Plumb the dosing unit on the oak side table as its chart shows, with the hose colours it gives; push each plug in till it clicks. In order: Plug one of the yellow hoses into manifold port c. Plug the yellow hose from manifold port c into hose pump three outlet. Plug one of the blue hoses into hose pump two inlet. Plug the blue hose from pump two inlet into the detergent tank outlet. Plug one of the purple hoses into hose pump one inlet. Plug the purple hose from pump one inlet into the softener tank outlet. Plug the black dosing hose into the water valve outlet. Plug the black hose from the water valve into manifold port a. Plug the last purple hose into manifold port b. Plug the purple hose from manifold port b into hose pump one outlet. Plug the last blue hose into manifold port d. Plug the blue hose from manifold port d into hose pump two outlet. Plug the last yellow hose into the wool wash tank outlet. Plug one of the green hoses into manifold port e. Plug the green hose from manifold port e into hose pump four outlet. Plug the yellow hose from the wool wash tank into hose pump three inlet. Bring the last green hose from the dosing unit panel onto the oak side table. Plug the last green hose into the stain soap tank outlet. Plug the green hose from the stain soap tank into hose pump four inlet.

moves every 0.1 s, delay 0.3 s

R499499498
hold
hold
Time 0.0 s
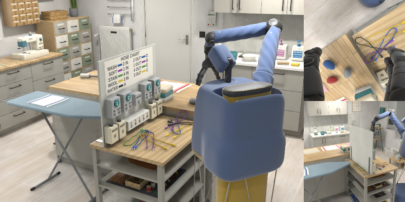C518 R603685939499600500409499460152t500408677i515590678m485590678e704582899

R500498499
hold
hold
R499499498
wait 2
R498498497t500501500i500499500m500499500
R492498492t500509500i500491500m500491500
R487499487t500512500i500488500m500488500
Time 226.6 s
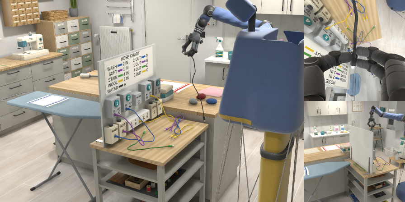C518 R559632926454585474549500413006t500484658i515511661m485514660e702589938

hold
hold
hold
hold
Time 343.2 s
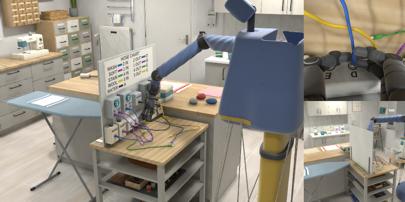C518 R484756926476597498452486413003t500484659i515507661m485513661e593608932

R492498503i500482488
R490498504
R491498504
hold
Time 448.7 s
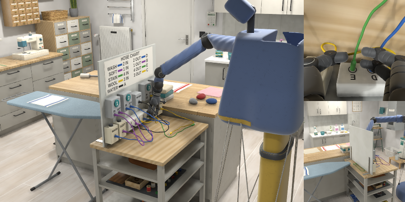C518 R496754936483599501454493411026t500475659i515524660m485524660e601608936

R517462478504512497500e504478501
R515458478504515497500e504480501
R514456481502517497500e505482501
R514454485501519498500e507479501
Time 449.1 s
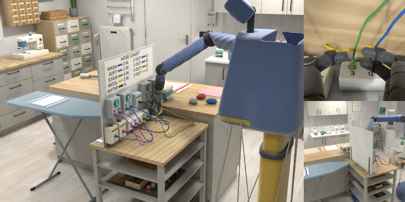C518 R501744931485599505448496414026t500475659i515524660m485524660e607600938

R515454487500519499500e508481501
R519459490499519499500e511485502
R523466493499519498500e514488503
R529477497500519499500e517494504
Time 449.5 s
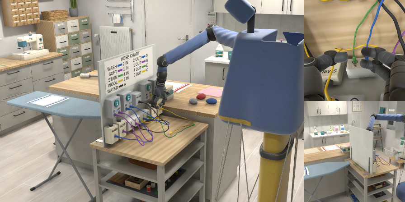C518 R508725925488599511428500430026t500475659i515524660m485524660e612591939

R536488500500519499500e524498506
R542497504499519499500
R546504507499519499500
R547508508500519499500
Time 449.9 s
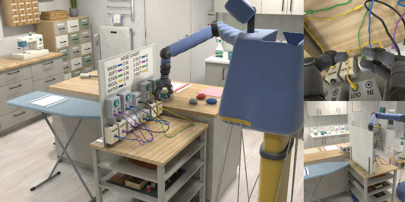C518 R519713923492599513412499453026t500475659i515524660m485524660e621586941

R546510508500519499500
R543515508500519499500e531509505
R539520509500519499500
R534526509500519499500
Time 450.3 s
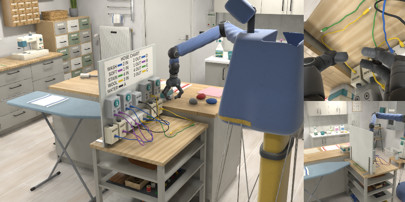C518 R538716926496599514402499480026t500475659i515524660m485524660e637590945

R531533508500518499500
R528537509500518500500
R525539509500519500500e512519501
R525539509500519500500e509519502
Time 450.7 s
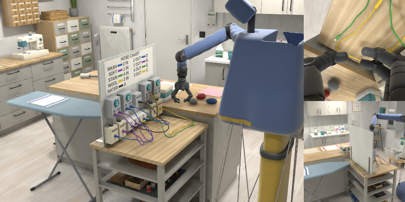C518 R554726931501599514400500508026t500475659i515524660m485524660e647596946

R523536508500517500500e509517501
R520529506500513500500
R514520504501510501500
R507510501
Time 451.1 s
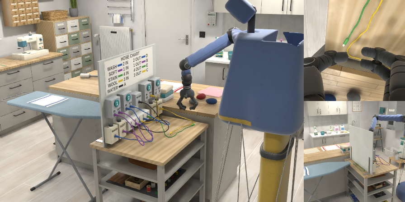C518 R565744935506599513406501535026t500475659i515524660m485524660e651604947

hold
R500498498500500500500
hold
R501499499500501500500
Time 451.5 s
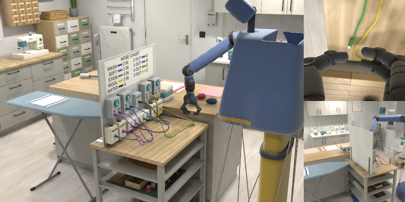C518 R570752937506599513411500546026t500475659i515524660m485524660e652607947

R501506498500504500500
R502514496500507500500
R503523494500511501500
R503528494501514501500e490515499
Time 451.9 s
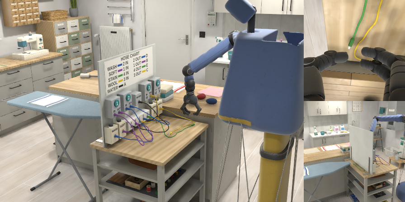C518 R570752937507599512412500548026t500475659i515524660m485524660e652608947

R503529494501514501500
R503526494501512501500
R503521495500507501500
R503515496
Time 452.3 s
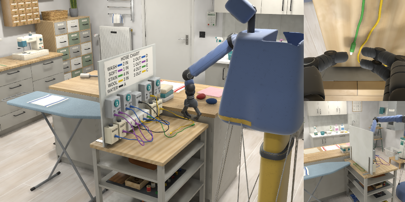C518 R571763935508599511421499562026t500475659i515524660m485524660e647614946

R505507494
R508502491
R507503492
R503506495
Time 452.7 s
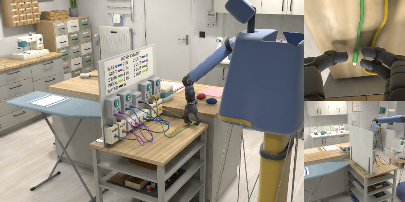C518 R572772934509599511427499569026t500475659i515524660m485524660e647618946

R501504498
hold
Rm500499500
hold
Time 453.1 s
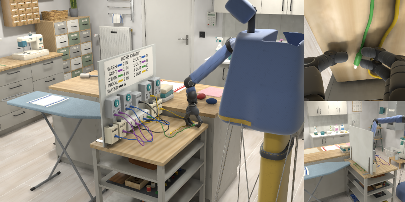C518 R575774932508599511427499568026t500475659i515523659m485524660e647620946

R500499499t500503500i500497501m500496500
R498500501t500505500i500496501m500500501
R497501503i500496501m500501500
R498501503t500504500i500496501
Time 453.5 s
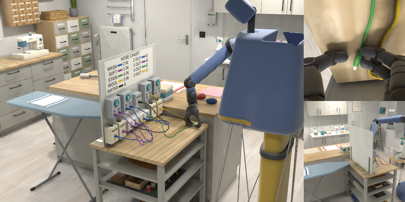C518 R575774932508599511427499568026t500475659i515523659m485523660e647620946

Rt500503500i500496501
Rt500503500i500497502
Rt500503500i500497501
Rt500503500i500496501
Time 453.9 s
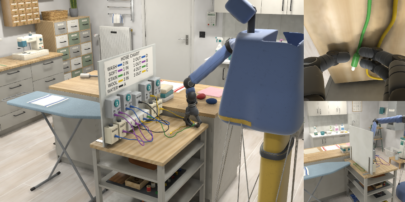C518 R573775933508599511427499568017t500480659i515517659m485524660e647620946

Rt500504500i500496501
Rt500498500i500496501
Rt500501498i500499500m500498499
Rt500506496i500496498m500493498
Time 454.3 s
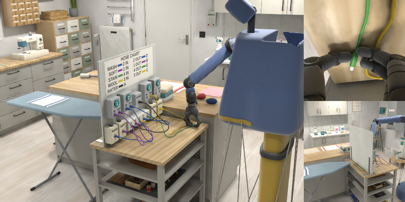C518 R573775933508599511427499569013t500484659i515514659m485524660e647620946

Rt500512493i500493496m500490496
Rt500512494i500491496m500490496
hold
Ri500490496m500492497
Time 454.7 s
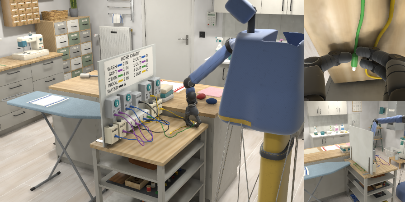C518 R573775933508599511427499569008t500486657i515512659m485520659e647620946

Rt500510495
Rm500491496
Rt500510494i500490495m500491496
Ri500489495
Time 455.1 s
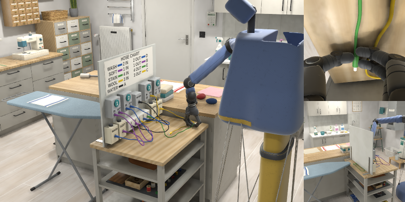C518 R573775933508599511427498569005t500488657i515512659m485519659e647620946

hold
hold
hold
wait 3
R500498499
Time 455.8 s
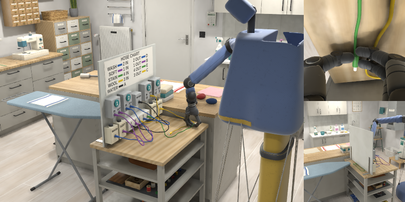C518 R573775933508599511427498569004t500488657i515511659m485519659e647620946

hold
Rt500511494
hold
hold
R501500498t500506496i500494497m500494498
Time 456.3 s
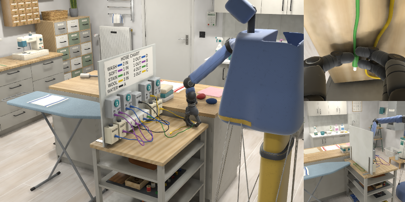C518 R573775933508599511427499568004t500488657i515511659m485518659e647620946

Rt500495500i500504499m500501500
Rt500488501i500511500m500505501
Rt500487502i500512501
Rt500489501i500512501m500505501
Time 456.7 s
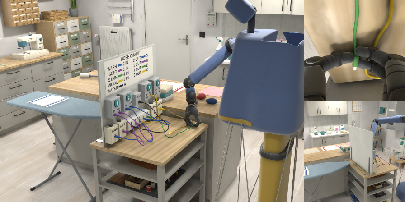C518 R573775933508599511427499569004t500489657i515511660m485518659e647620946

R500499499t500496501i500510502
Ri500508502
Ri500506502
hold
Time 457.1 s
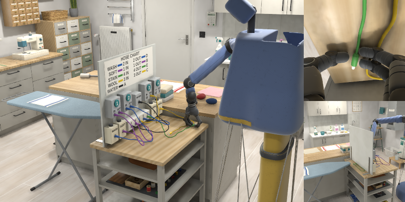C518 R574775933508599511427499568025t500475658i515522659m485523659e647620946

hold
Ri500503503
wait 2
R500501499t500505500i500498502m500496501
R500502499i500496501
R501502499m500495500
